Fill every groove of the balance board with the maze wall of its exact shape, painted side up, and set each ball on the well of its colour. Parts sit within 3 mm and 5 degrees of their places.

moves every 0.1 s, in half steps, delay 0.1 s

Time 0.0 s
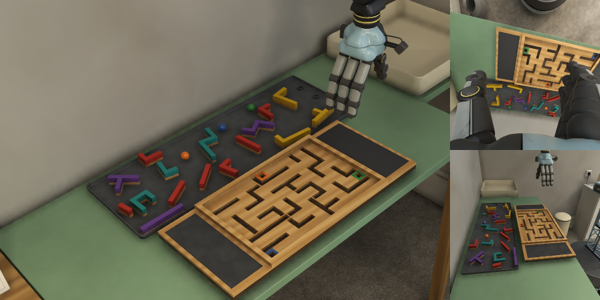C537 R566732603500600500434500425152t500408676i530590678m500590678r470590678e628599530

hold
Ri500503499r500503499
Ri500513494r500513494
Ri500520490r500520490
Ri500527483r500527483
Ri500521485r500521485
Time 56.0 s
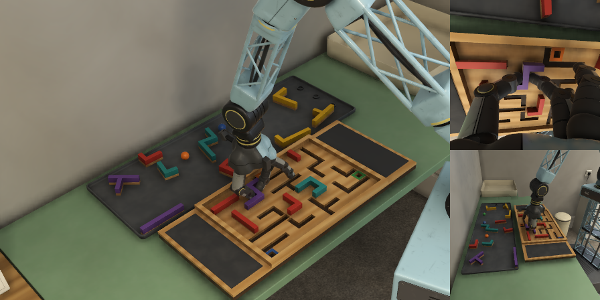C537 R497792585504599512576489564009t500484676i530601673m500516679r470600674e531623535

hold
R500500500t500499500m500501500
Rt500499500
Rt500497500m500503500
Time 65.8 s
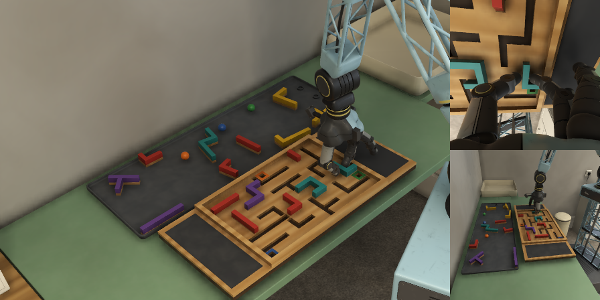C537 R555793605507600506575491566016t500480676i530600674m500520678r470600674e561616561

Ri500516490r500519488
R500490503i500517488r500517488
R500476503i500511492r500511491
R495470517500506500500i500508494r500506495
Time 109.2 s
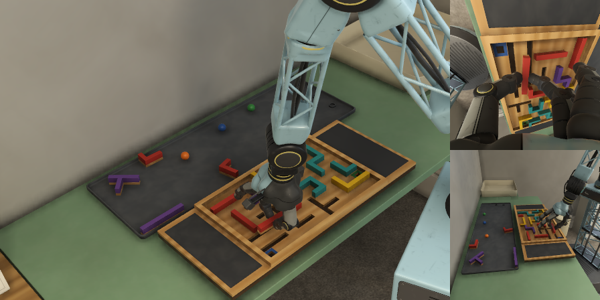C537 R508784547489596525442474577009t500484676i530600673m500516678r470600673e540609499

R503510483500492500500
hold
R500502500
hold
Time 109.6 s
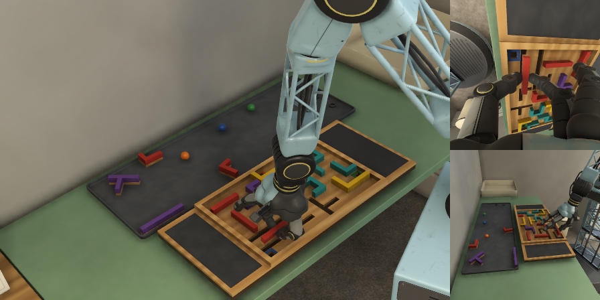C537 R509785542487596525436473572009t500484676i530600673m500516678r470600673e539610493

hold
hold
hold
hold
R497512500501500501500
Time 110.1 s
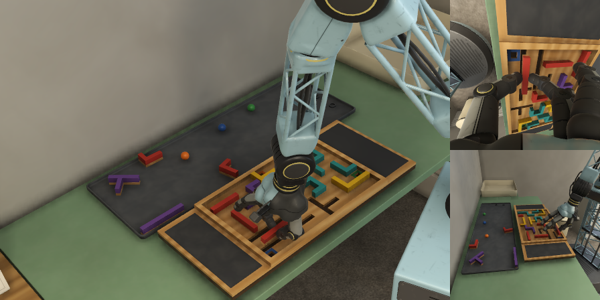C537 R509785542488596525436473572009t500484676i530600673m500516678r470600673e539609494

R496522501
R496524501
R499518504
R501514504
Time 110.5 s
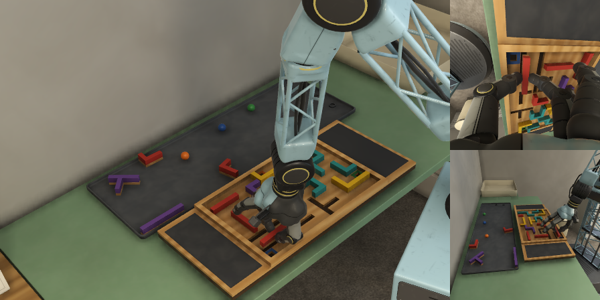C537 R508789542487596525436472572009t500484676i530600673m500516678r470600673e535613492

R501514501
R497508497
R493502493
R496500493
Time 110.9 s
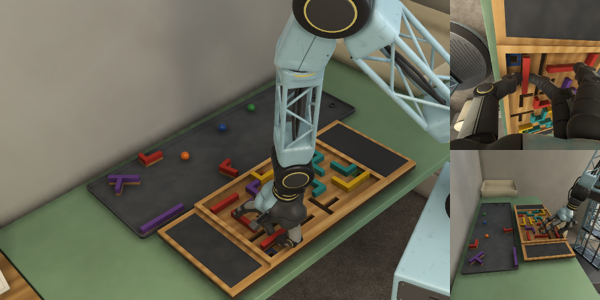C537 R508791543487596525437472572009t500484676i530600673m500516678r470600673e532615492

R500504494
R501506499496500499500
R500504500490500496500
R496502504487500496500
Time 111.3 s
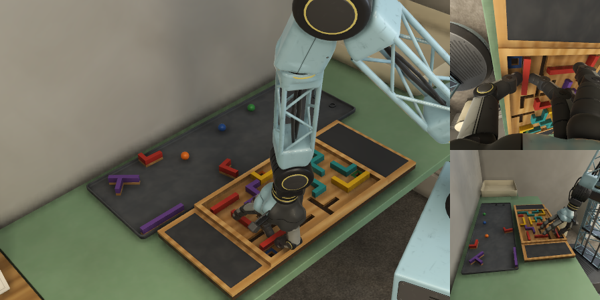C537 R508792541488596525437473573009t500484676i530600673m500516678r470600673e532615493

R497502506487500496500
R499502504487500496500
R499502504487500496500
R497500506487500496500
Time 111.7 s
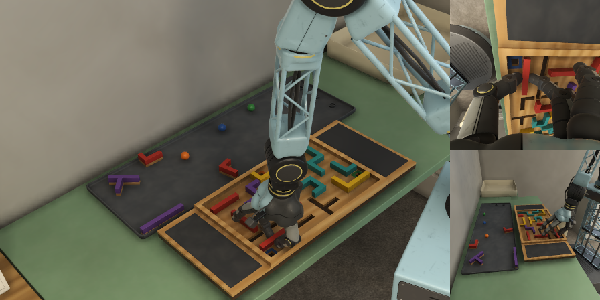C537 R507793542491598516436481575009t500484676i530600673m500516678r470600673e535613509

R496500504487500496500t500503499m500495498
R497500503490500496500t500501500m500499500
R499500501491500497500t500499500m500501500
R500500500496500499500
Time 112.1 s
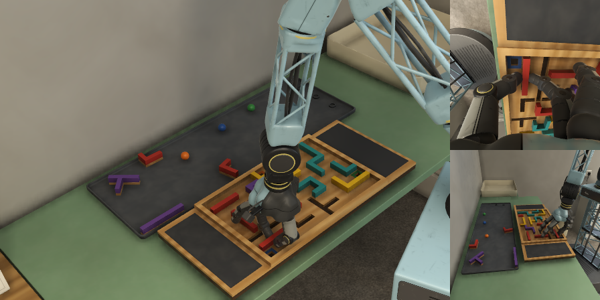C537 R507793543494599509435489576009t500484676i530600673m500516678r470600673e539612523

Rt500499500m500501500
Rt500498500
Rt500497500m500503500
hold
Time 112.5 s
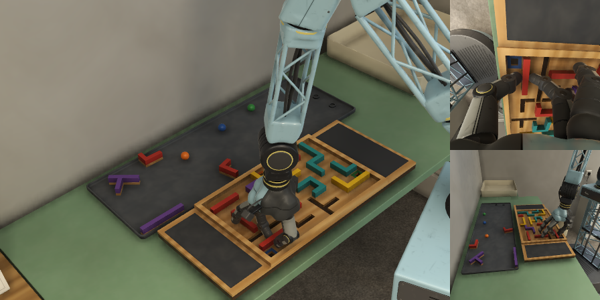C537 R507793543494600507435491576012t500482676i530600673m500518678r470600673e540613526

R500500500t500497500i500510494m500501500r500510494
Ri500515491r500515491
Ri500515490r500516490
R500496500i500512491r500512491
